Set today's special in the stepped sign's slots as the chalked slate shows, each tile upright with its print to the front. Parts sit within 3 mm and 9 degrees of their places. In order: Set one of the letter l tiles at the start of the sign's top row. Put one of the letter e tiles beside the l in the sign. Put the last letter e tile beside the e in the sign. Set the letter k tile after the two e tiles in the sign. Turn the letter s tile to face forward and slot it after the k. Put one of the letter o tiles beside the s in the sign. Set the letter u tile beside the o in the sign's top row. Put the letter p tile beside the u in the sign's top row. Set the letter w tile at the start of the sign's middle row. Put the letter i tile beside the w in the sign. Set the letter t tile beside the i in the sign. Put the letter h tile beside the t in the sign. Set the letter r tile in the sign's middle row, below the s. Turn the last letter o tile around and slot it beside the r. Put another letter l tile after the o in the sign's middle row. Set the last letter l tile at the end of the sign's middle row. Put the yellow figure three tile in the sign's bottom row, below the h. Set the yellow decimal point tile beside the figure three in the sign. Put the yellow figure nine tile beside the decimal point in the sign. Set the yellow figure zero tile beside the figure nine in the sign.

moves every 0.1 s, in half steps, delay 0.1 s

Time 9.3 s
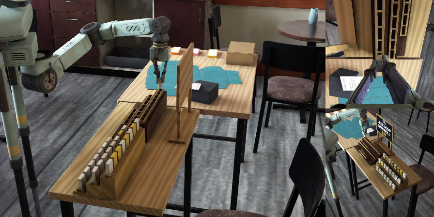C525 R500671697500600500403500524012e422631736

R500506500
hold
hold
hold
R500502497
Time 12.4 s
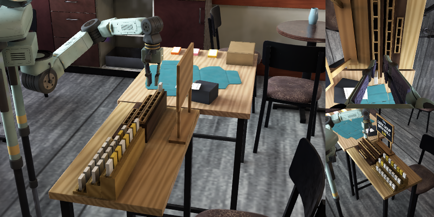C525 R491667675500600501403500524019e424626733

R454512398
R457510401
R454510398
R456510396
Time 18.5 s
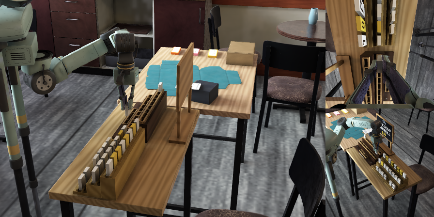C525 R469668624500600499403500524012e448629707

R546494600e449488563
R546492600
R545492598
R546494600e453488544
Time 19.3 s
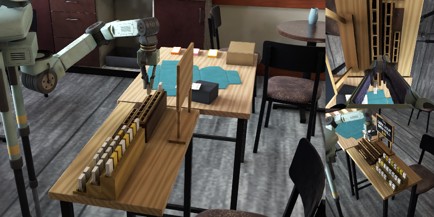C525 R489664668499600499403500524012e429629730

R539506585e476498518
R532516570e476486512
R525524552e485498510
R514528527e492508509
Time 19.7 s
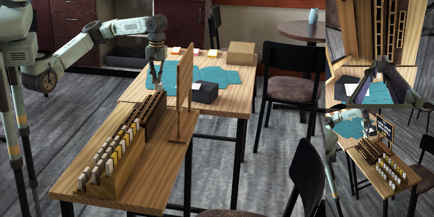C525 R497667686499600500403499524012e425629733

R504528507
R499520498
R499512498
R500506500
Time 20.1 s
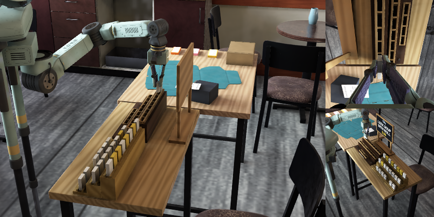C525 R498672688500600500403499524012e424630735

hold
hold
R502504499
R502508499
R500514500
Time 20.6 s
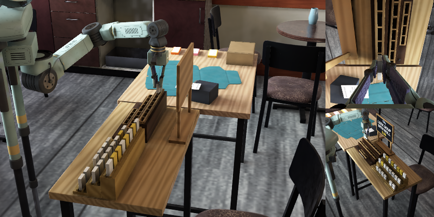C525 R498673688500600500403500524012e424631735

R498516501
R500516500
R500514500
hold
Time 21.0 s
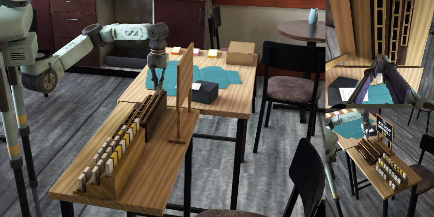C525 R498676688500600500403500524012e424633736

hold
hold
R500500500499500498507
hold
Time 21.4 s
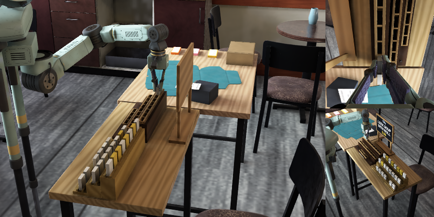C525 R498677688500600500403500524012e424633736

R500500500500500500500
hold
hold
hold
R500490500
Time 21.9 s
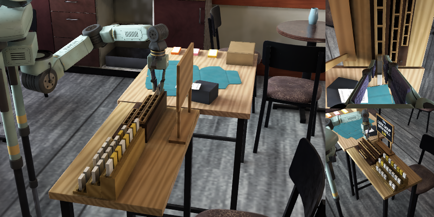C525 R498677688500600500403500524019e423633736

R499476498
R495462488
R490456475
R478464448
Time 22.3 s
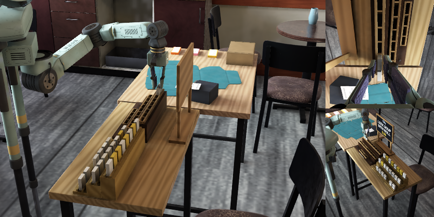C525 R497672687500600500403500524019e424631735

R466476424
R460490411
R457500401
R456506399
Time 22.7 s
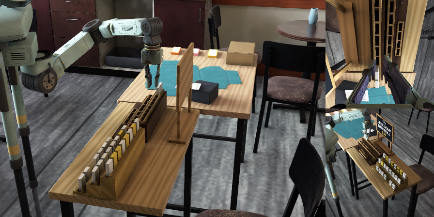C525 R491667672500600500403500524019e426626731

R454508398
R456510396
R456510399
R457510401
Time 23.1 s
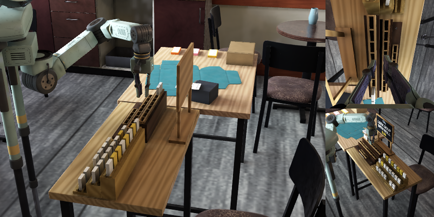C525 R481668649500600501403500524019e433623724

R456510399e551512445
R457510401e554518440
R457512401
R456510399
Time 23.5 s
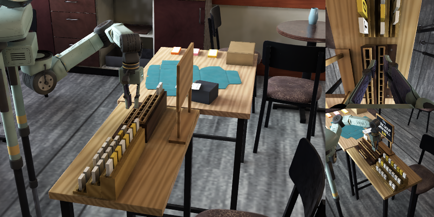C525 R472671627500600500403500524019e443623711

R454510398e547514419
R454510398e547520412
R457512398e534506409
R457510401
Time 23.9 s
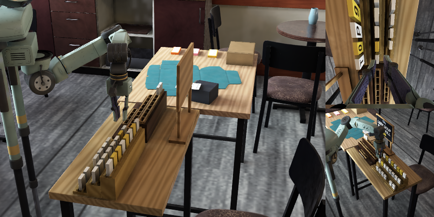C525 R462673605500600500403500524019e452624693

R456508399
R457508401e519512401
R454510398e521530394
R456514396
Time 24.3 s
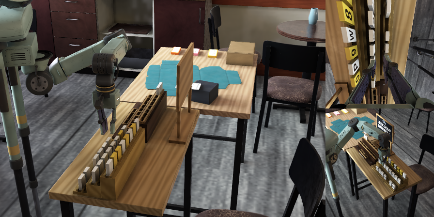C525 R452675583500600501403500524019e457623672

R457514401
R458516405
R461520413
R472528432
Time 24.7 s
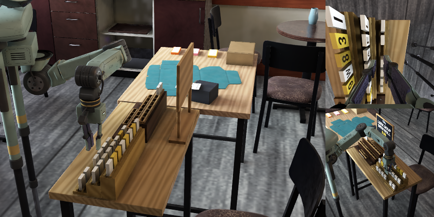C525 R443678561500600501403500524019e457626649

R480534451
R491534476
R496528493
R502520499
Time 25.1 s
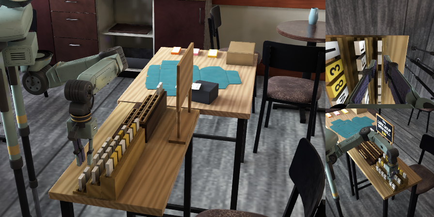C525 R438685549500600500403500524019e455629638

R501514502
hold
hold
hold
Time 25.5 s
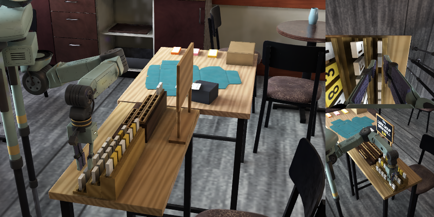C525 R438688549500600500403500524019e456631638

R502508499
R500518500
R500524500
R500526500
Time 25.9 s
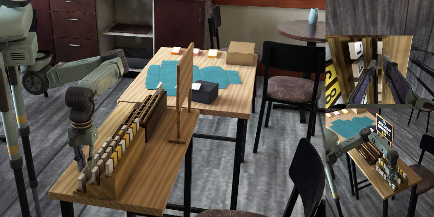C525 R438691549500600500403500524019e456632638

R500522500
R500514500
hold
hold
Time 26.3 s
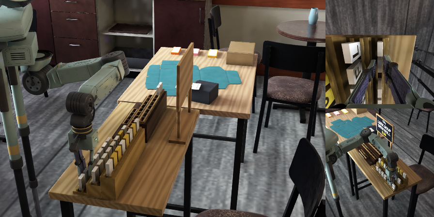C525 R438694549500600500403500524019e457634638

R500500500500500500491
hold
hold
hold
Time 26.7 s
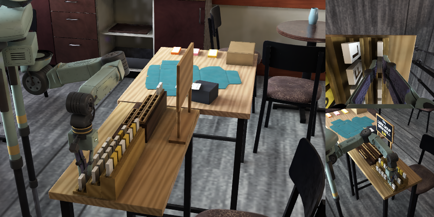C525 R438695549500600500403500524012e457634638

hold
R500500500500500500497
hold
hold
R500488500
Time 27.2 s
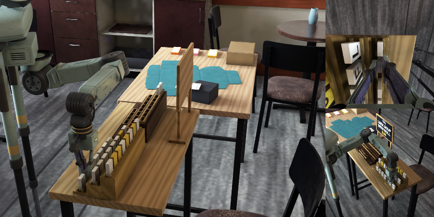C525 R438695549500600500403500524012e457634638

R500476500
R503460503
R505450509
R513440528
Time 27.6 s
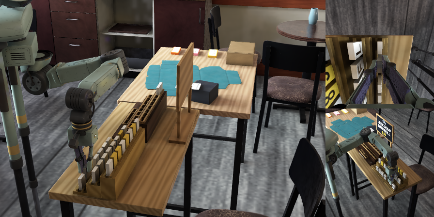C525 R438690550500600500403500524012e456631638

R522436549
R532446570
R537460586
R542474595
